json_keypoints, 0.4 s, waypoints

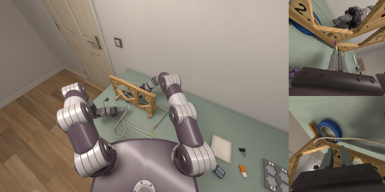R 545 59 87, -12 67 -73, -41 -71 -58, 26. L 426 150 87, 34 -89 -29, -49 -43 76, 4. Base. Head 0 54. Camera 17 2 820, 59 0 -81, 0 -100 0
{"right": {"points": [559.6, -21.2, 175.0, 554.0, 75.3, 100.3, 535.5, 43.0, 73.9]}, "left": {"points": [384.4, 257.3, 121.4, 419.9, 144.8, 96.2, 431.4, 155.1, 78.1]}, "base": [0.0, 0.0, 0.000], "head": [-0.001, 0.943]}

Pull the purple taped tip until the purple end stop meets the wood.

{"right": {"points": [555.1, -16.8, 171.8, 549.5, 79.8, 97.1, 531.0, 47.4, 70.7]}, "left": {"points": [395.3, 246.4, 121.8, 432.2, 135.0, 95.0, 441.8, 143.6, 79.7]}, "base": [-0.1, -0.2, -0.002]}
